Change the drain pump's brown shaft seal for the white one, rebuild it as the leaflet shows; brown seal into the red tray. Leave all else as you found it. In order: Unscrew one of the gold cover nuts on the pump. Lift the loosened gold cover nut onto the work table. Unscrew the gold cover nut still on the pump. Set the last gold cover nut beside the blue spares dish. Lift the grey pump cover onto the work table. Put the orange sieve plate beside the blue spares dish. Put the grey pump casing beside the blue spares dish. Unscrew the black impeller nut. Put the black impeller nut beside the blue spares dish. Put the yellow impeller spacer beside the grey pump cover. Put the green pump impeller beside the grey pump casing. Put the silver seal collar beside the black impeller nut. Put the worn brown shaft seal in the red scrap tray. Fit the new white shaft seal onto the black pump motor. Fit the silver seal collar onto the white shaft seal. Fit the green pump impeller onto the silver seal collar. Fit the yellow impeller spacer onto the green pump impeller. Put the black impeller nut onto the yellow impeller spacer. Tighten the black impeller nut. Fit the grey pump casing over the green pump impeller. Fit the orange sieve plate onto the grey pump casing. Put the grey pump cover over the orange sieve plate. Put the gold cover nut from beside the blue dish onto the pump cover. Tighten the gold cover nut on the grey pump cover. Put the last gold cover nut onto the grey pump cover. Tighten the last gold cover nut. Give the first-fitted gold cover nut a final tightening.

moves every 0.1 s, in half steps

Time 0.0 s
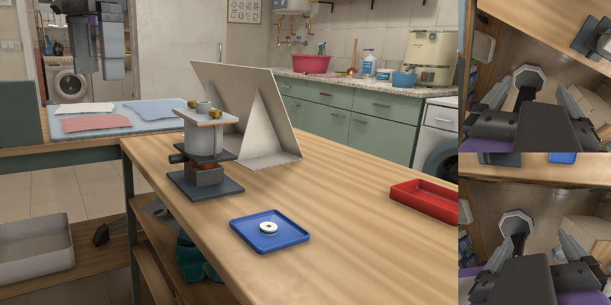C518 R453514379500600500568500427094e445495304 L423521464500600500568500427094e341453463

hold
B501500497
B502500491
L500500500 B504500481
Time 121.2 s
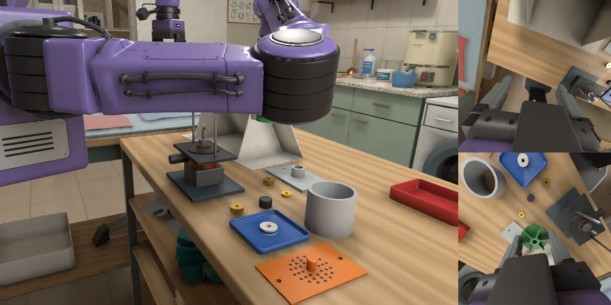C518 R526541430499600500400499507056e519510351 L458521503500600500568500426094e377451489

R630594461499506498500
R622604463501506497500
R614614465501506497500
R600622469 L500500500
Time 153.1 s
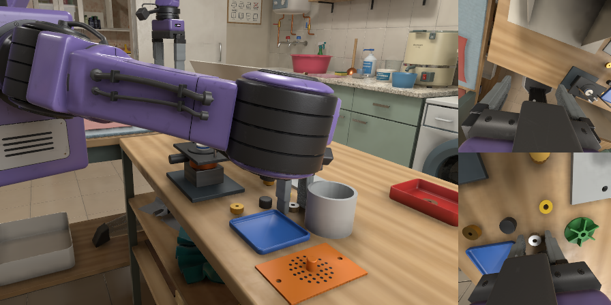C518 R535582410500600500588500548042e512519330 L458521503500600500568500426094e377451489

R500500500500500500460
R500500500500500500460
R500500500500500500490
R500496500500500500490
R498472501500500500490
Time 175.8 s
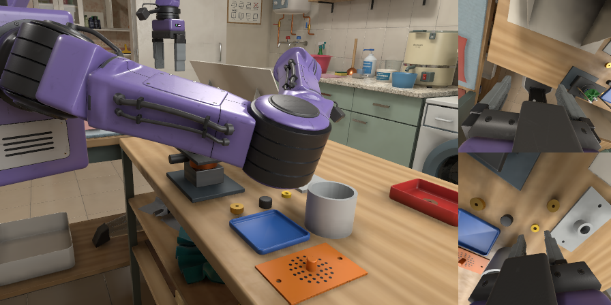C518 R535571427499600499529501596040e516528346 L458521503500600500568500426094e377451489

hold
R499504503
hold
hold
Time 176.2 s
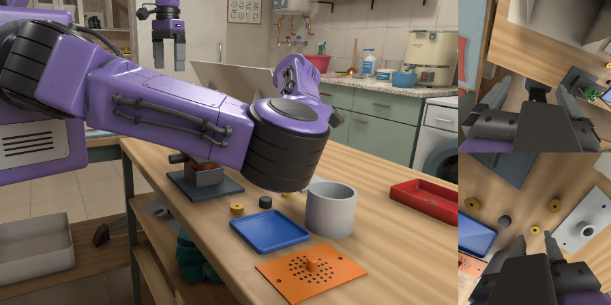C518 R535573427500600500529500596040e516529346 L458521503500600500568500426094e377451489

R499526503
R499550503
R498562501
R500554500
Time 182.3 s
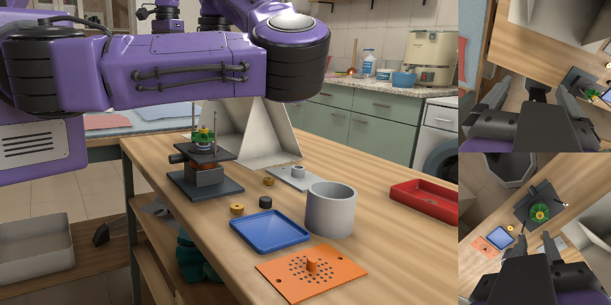C518 R495530435500600500490500600034e519506360 L458521504500600500568500426094e377451489

R605554417500390500509e492544389
R600588420500386500500e483564397
R588610429499386498500e478568404
R578626439499388498500e474560418
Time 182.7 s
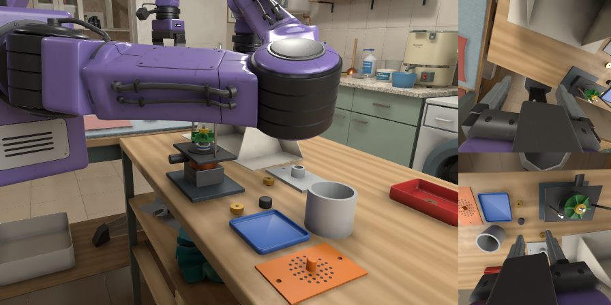C518 R512541422499600501433499575043e517514342 L458521503500600500568500426094e377451489

R564632450499398498500
R545632463499412498500
R529614474501436497500
R515590487501462497500 L500500500
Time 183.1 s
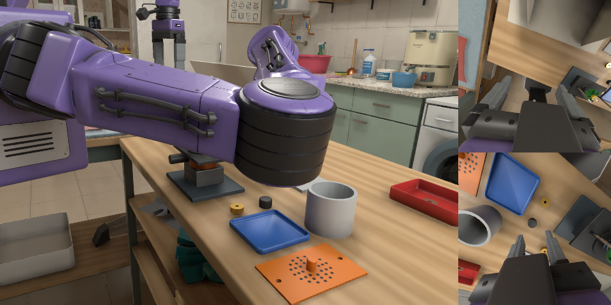C518 R521563415499600500405500532043e513522333 L458521503500600500568500426094e377451489

R506558494
R500530500
hold
R498502501500500500500
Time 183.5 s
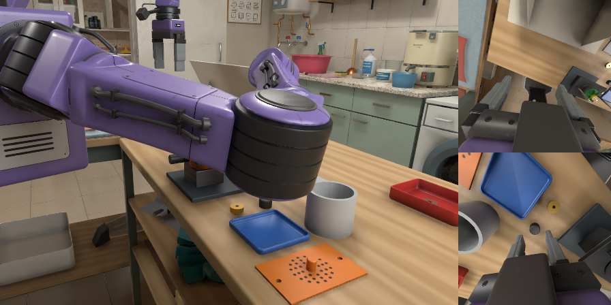C518 R522570414500600500403500525043e512524331 L458521503500600500568500426094e377451489

hold
hold
R499520503
R499540503e497518502
R498556501e495522499
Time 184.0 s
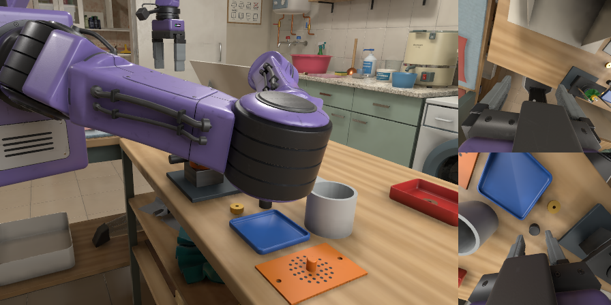C518 R521572414500600500403500525043e512525331 L458521503500600500568500426094e377451489

R500556500e494524497
R500546500
R500534500
R500520500
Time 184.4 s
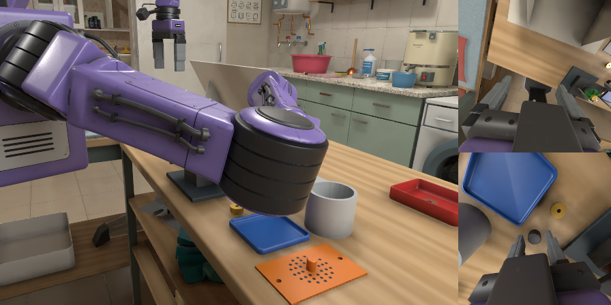C518 R521581414500600500403500525043e511529331 L458521503500600500568500426094e377451489

R500510500
hold
hold
hold
R500500500500500500460
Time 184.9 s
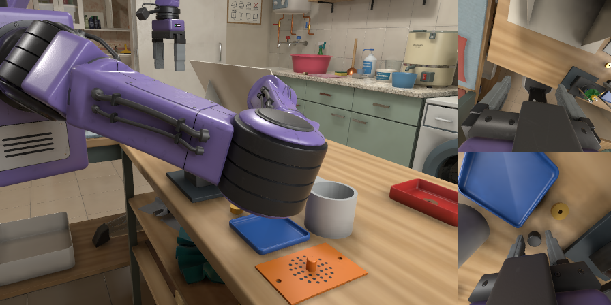C518 R521582414500600500403500525043e511529331 L458521503500600500568500426094e377451489

R500500500500500500460
R500500500500500500466
hold
R500494500
R498474501
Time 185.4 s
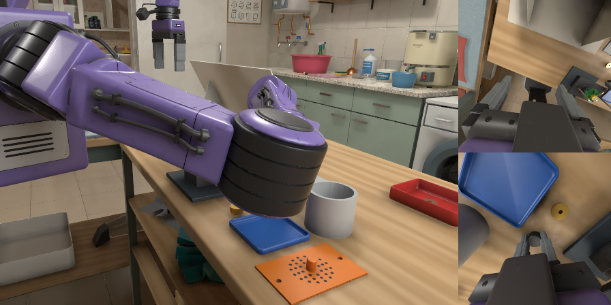C518 R522582414500600500403500525025e511529331 L458521503500600500568500426094e377451489

R497444502500496500500
R491404508500484500500
R482372513500470500500e516470523
R470354524500456500500e522462538
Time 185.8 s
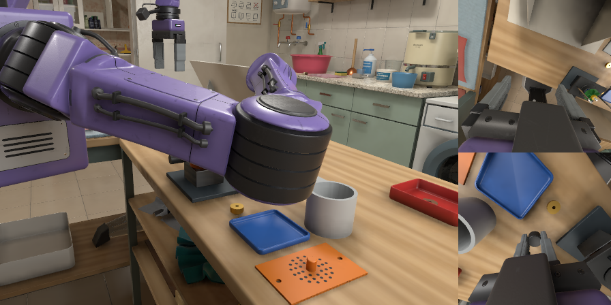C518 R520569415500600500402500518025e512525332 L458521503500600500568500426094e377451489

R457350534498448501500e527452551
R442354544498442501500e530440566
R431360553498440501500e529436580 L498500501
R420370562500440500500e524424587 L500500500e497500499
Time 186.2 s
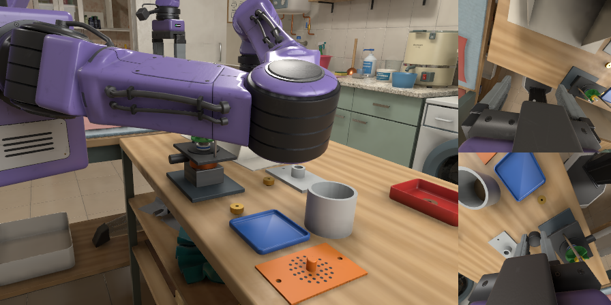C518 R512545421500600500401500487025e517517342 L458521503500600500568500426094e377451489

R412380568500440500500e517420598
R402400574500444500500e508418603
R398422576500448500500e499424604
R409464570500458500500
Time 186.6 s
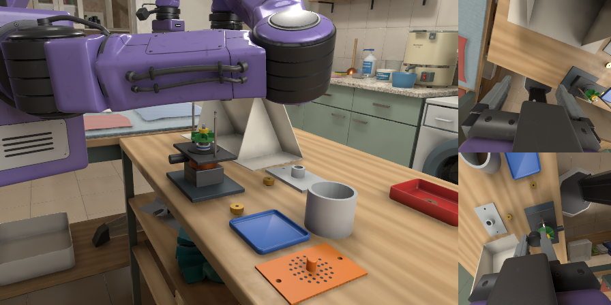C518 R497528433500600500410500456025e519503358 L458521503500600500568500426094e377451489

R424504557500468500500
R453536538501480502500
R476546518 L500500500
R492536507
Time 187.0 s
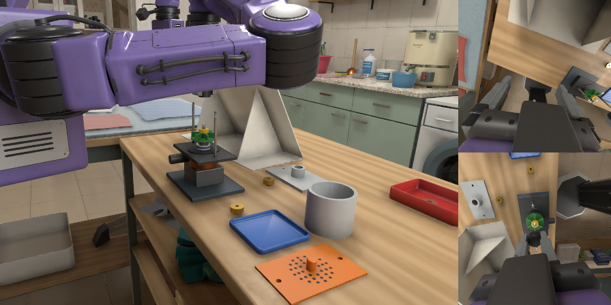C518 R487530441500600500418500443025e518503368 L458521503500600500568500426094e377451489

hold
hold
hold
hold
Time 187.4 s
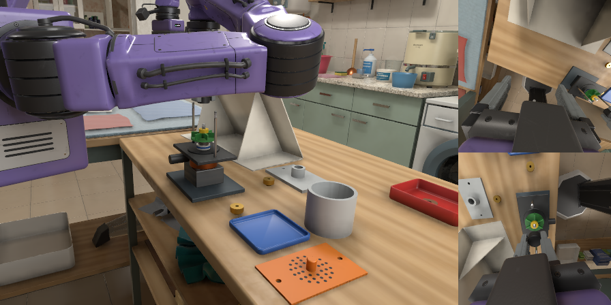C518 R487533441500600500418500443025e519505368 L458521503500600500568500426094e377451489

hold
R500528500
R500552500
R500568500
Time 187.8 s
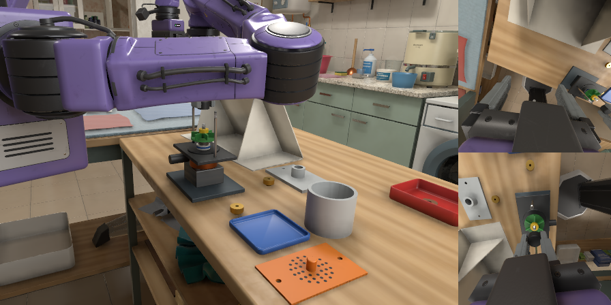C518 R487538441500600500418500443025e519507368 L458521503500600500568500426094e377451489

R500562500
R500552500e499542498
R500540500e499536498
R499526498 L499500498
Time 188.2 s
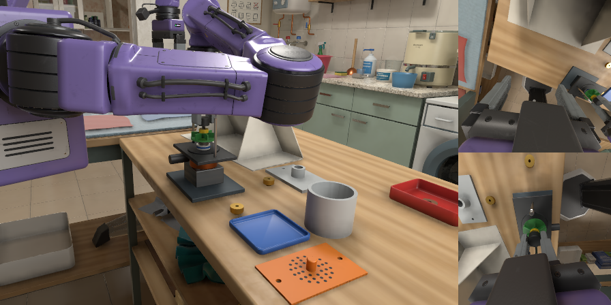C518 R487546441500600500418500443025e519515367 L458521503500600500568500426094e377451489

hold
R500504500 L500498500
hold
hold
R500502500500502500500
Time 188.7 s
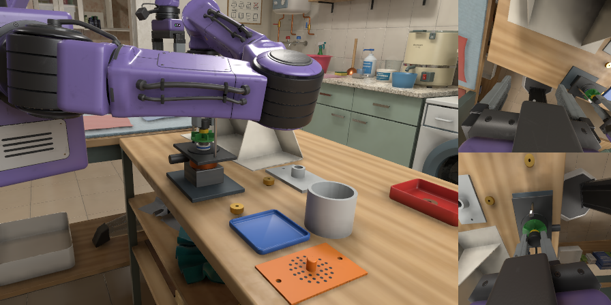C518 R487547441500600500418500443025e519516367 L458521503500600500568500426094e377451489

R500502500500512500500
R500502500500552500500
R500502500500598500500e502466492
R500502500500634500500
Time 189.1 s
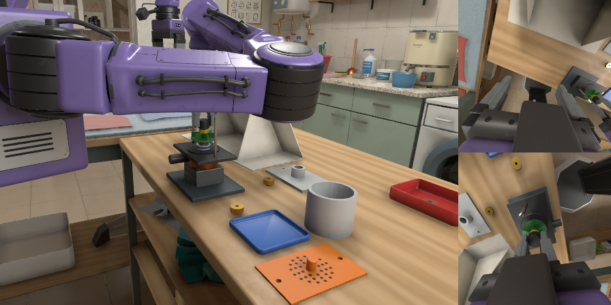C518 R487547441500600500404500473025e519513366 L458521503500600500568500426094e377451489

R500502500500648500500e500454488
R500502500500654500500
R498502501500654500500e496450493
R498502501500654500500
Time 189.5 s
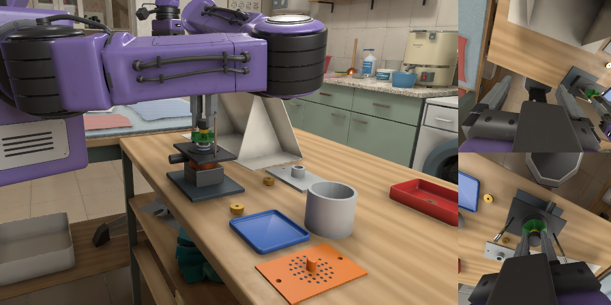C518 R487547441500600500417500555025e519505364 L458521503500600500568500426094e377451489

R498502501500654500500e494454494
R498502501500654500500
R498502501500654500500e493456495
R497502502501654502500
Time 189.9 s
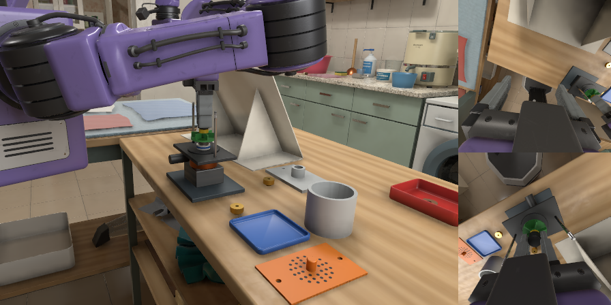C518 R487547441501600500489500599025e518497363 L458521503500600500568500426094e377451489

R497502502501654502500e490456494
R497502502501654502500
R497502502500654500500e486456496
R498500504500654500500
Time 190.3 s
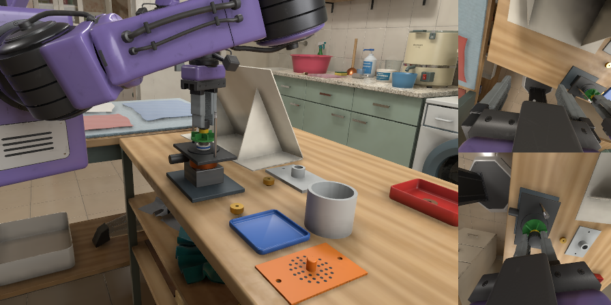C518 R487547441500600500569500572025e516489362 L458521503500600500568500426094e377451489

R498500504500654500500e483454498
R498500504500654500500
R498500504500654500500e479452500
R498500504502654499500
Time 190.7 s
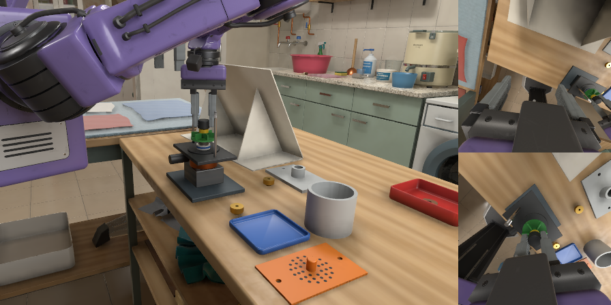C518 R487547440500600500600500493025e513481362 L458521503500600500568500426094e377451489

R499500505502654499500e475450500
R500500504500654500500
R500500504500654500500e468446504
R500500504500654500500
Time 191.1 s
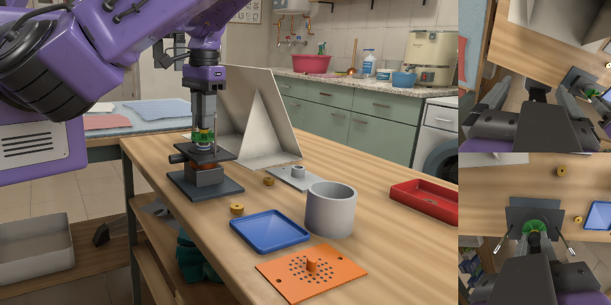C518 R487547441500600500559500419025e508473362 L458521503500600500568500426094e377451489

R500500504500646500500e461446508
R501500502500606500500
R501500502499558498511
hold
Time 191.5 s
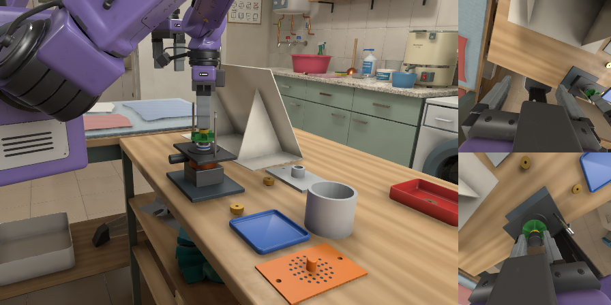C518 R487547441500600500506500400036e503466363 L458521503500600500568500426094e377451489

R501500502500492500500 L502500499
R500500500500448500500e519522496
R499500498500400500500
R499500498500364500500e538554494
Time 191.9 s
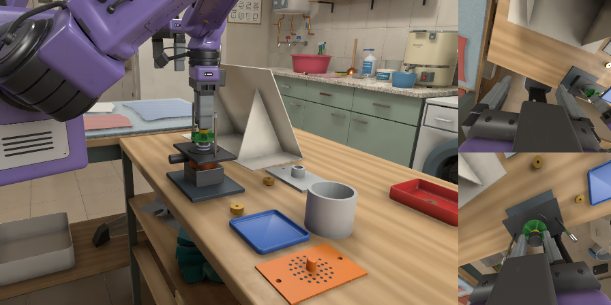C518 R487547441500600500537500407036e505468363 L458521503500600500568500426094e377451489

R500500500500348500500
R500500500500344500500e536560495
R501500502500344500500
R500500500500344500500e530558499
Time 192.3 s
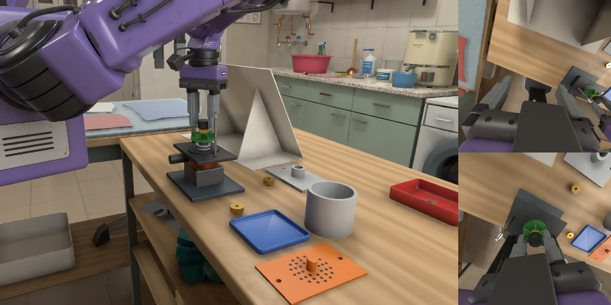C518 R487547441500600500595500470036e511477362 L458521503500600500568500426094e377451489

R500500500500344500500
R500500500500344500500e524556502 L498500501
R500500500500344500500
R500500500500344500500e518552503
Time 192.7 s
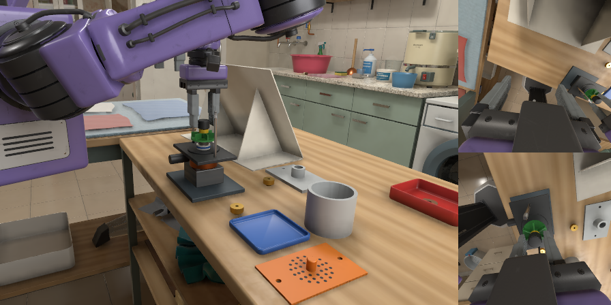C518 R487547441500600500584500555036e515486362 L458521503500600500568500426094e377451489

R500500500500344500500
R500502500500344500500e515552505
R500500500500344500500
R500500500500344500500e513552506
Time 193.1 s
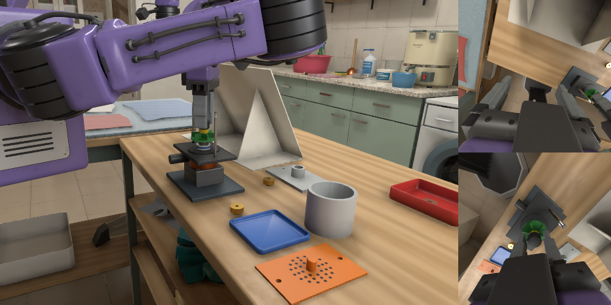C518 R487547441500600500510500599036e517494363 L458521503500600500568500426094e377451489

R500500500500344500500
R500500500500342500500
R500502500500344500500e507548508
R498500501500344500500
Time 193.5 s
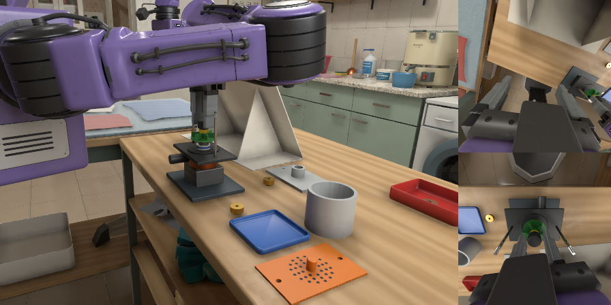C518 R487547441500600500429500571036e519501364 L458521503500600500568500426094e377451489

R498500501500344500500e504554511 L500500500
R500500500500344500500
R500502500500344500500e501558511 Le500502500
R500500500500344500500
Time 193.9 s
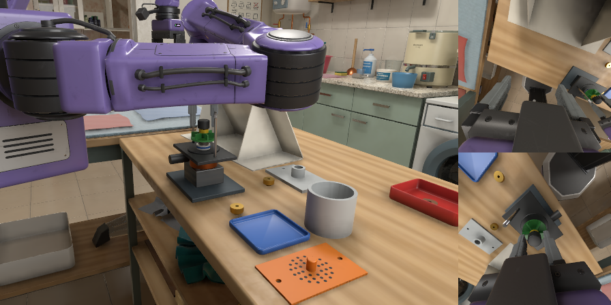C518 R487547441500600500401500490036e519510366 L458521503500600500568500426094e376451489

R500500500500344500500e498558513
R500500500500344500500
R500502500500352500500
R500502500500392500500
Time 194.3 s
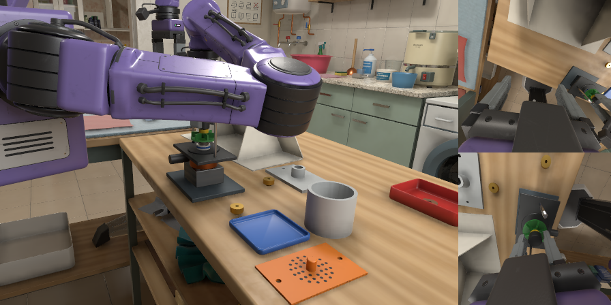C518 R487547441500600500444500417036e519518368 L458521503500600500568500426094e377451489

R500500500500440500500
hold
hold
hold
hold
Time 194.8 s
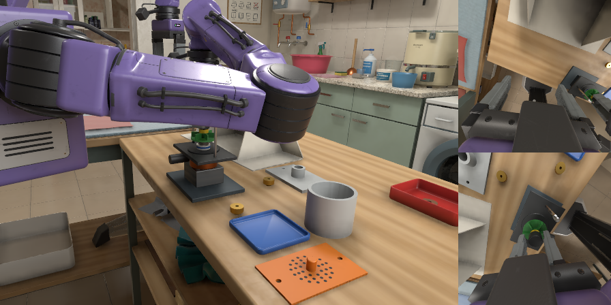C518 R487547441500600500458500409036e518521369 L458521503500600500568500426094e377451489

R500500500500502500464
R500500500500512500500e499502503
R501500502500552500500
R501500502500598500500
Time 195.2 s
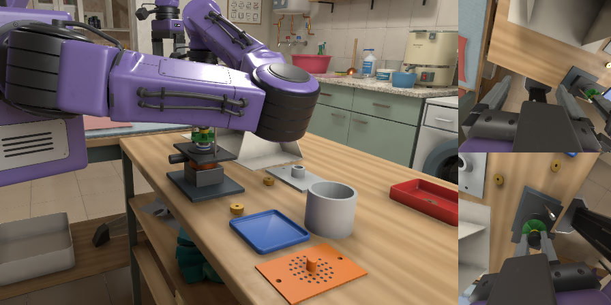C518 R487547441500600500446500416026e518521369 L458521503500600500568500426094e377451489

R501500502500634500500e505452488
R501500502500650500500
R500500500500654500500e504452486
R500500500500654500500
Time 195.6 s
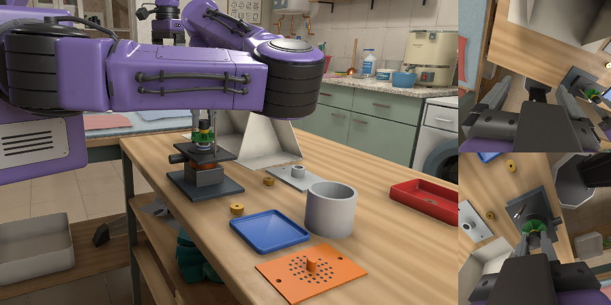C518 R487547441500600500401500483026e519512366 L458521503500600500567500426094e377450489

R500500500500654500500
R500500500500654500500e499452489
R498500501500654500500
R498500501500654500500
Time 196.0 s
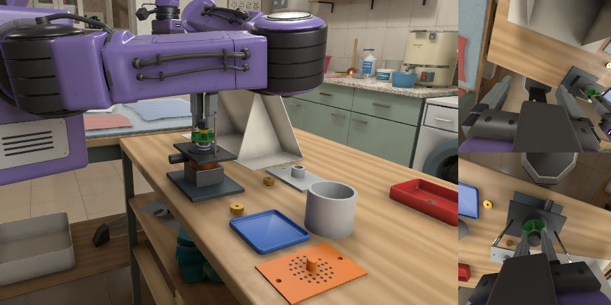C518 R487547441500600500424500565026e519504364 L458521503500600500568500426094e377450489

R498500501500654500500e493452492
R498500501500654500500
R497500502500654500500e492456493
R497500502500654500500
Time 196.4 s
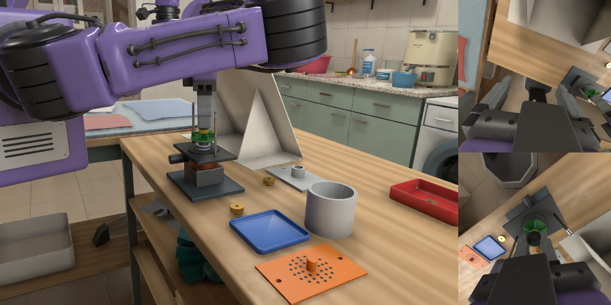C518 R488547441500600500501500600026e518496363 L458521503500600500568500426094e377451489

R497502502500654500500e489456497
R497502502500654500500
R498502504500654500500e486456496
R498502504500654500500
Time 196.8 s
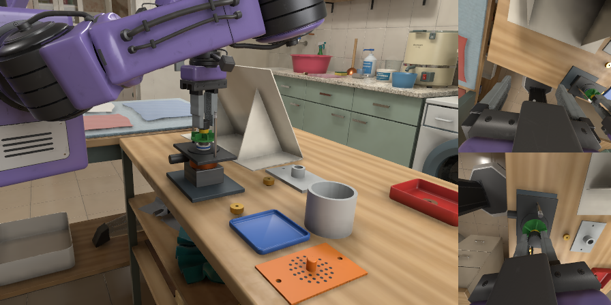C518 R487547440500600500578500563026e516488362 L458521503500600500568500426094e377451489

R498502504500654500500e483454498
R498502504500654500500
R499502505500654500500e478452501
R499502505502654499500
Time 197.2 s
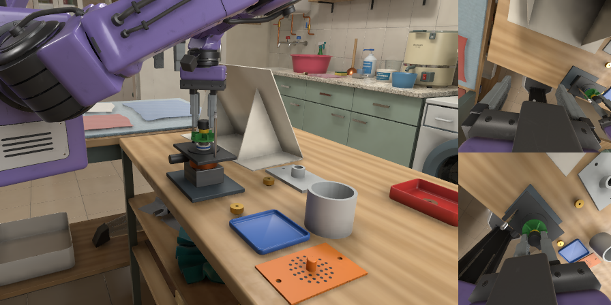C518 R487547440500600500598500481026e512480362 L458521503500600500568500426094e377451489

R499502505500654500500e472450504
R500502504500654500500
R500502504500654500500e466446505
R500502504499646498500e465448506
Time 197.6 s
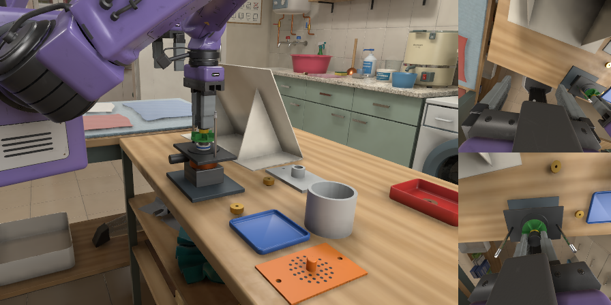C518 R487547441499600500548500412026e507471362 L458521503500600500568500426094e377451489

R502502503499606498500
R502502503499560498510
R501500502499520498500
R501500502500494500500
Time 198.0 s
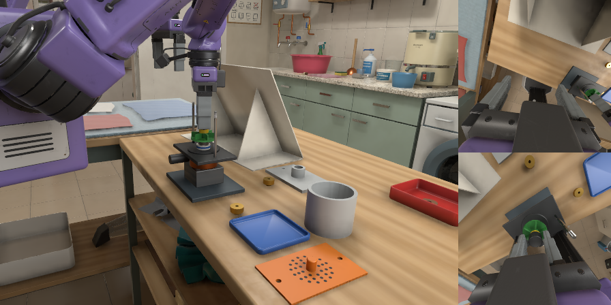C518 R487547441500600500514500401036e504467363 L458521503500600500568500426094e377451489

R500500500500446500500
R499500498500400500500e529538495
R499500498500364500500
R502500499500348500500e538558494
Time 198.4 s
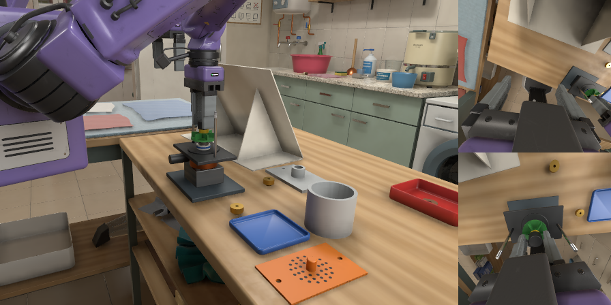C518 R487547441500600500563500422036e507471362 L458521503500600500568500426094e377451489

R501500502500344500500
R500500500500344500500e531558498
R500500500500344500500
R500500500500344500500e527556499
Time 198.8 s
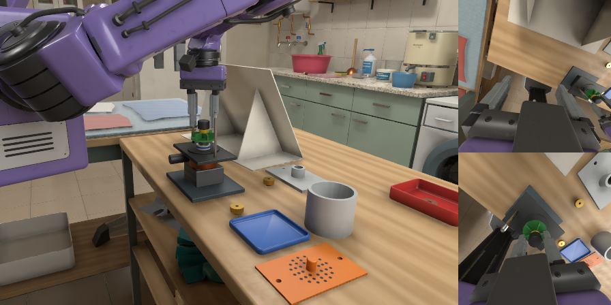C518 R487547441500600500600500500036e512480362 L458521503500600500568500426094e377451489

R500502500500344500500 L502500499
R500500500500344500500e521556504 L500500500
R500502500500344500500
R500500500500344500500
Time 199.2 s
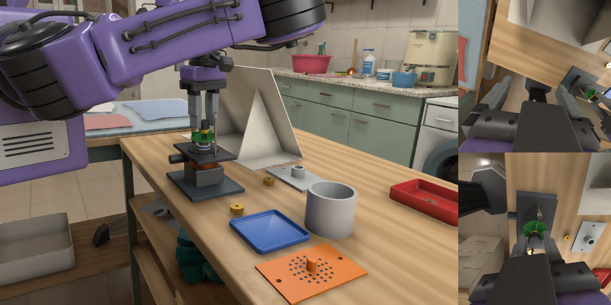C518 R487547441500600500563500578036e516489362 L458521503500600500568500426094e377451489

R500500500500344500500e514548504
R500500500500344500500
R500500500500344500500e511552507
R500500500500344500500
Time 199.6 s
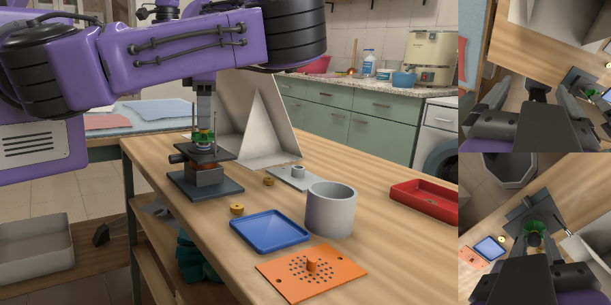C518 R487547441500600500480500598036e518496363 L458521503500600500568500426094e377451489

R500500500500344500500e508552507
R500500500500342500500
R498502501500342500500
R498502501500344500500e505554509
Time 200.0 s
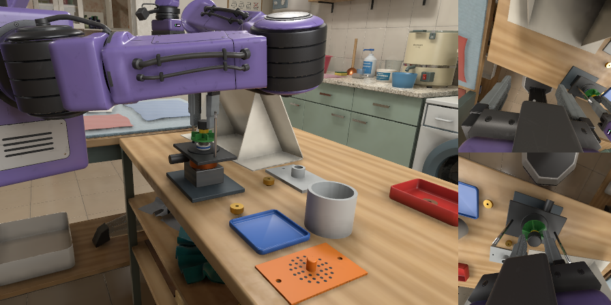C518 R487547441500600500411500545036e519504364 L458521503500600500568500426094e377451489

R500500500500344500500
R500500500500344500500
R500500500500344500500e497556515
R500500500500344500500
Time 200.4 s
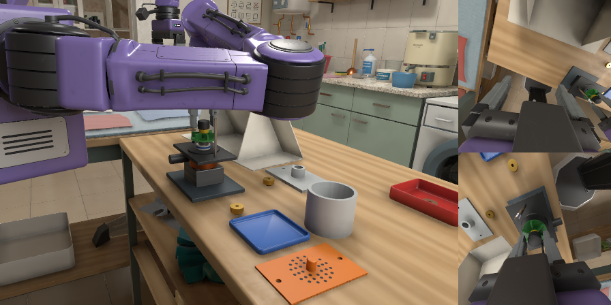C518 R487547441500600500409500460036e519513366 L458521503500600500568500426094e377450489

R500500500500344500500
R500500500500352500500e493554516
R500502500500394500500
R500502500500440500500
